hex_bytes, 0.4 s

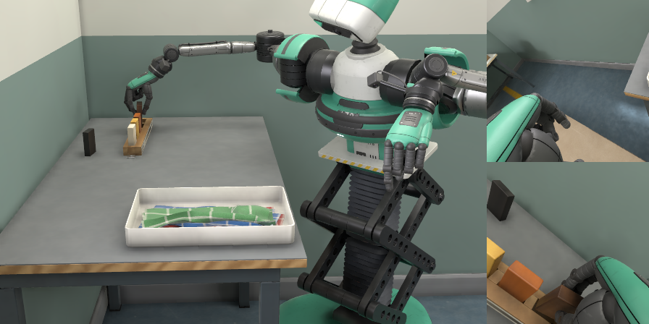R -349 473 1878, -5 100 -1, -99 -5 -11, 13, tips 14 31 124, 25 58 126, 5 59 125, -10 43 56, -22 41 51. L 293 396 1040, -1 100 0, 52 0 86, 30, tips 15 -16 124, 15 -78 126, 6 -44 74, -10 -40 66, -21 -39 59. Base. Camera 1352, 0 33 94, 100 0 0

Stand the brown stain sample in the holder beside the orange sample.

7FA7ED8C2800800800FEA800800800800800800800800800800800800800800800800800800800800800AFC800800800800800800800800800800800800800800800800800800
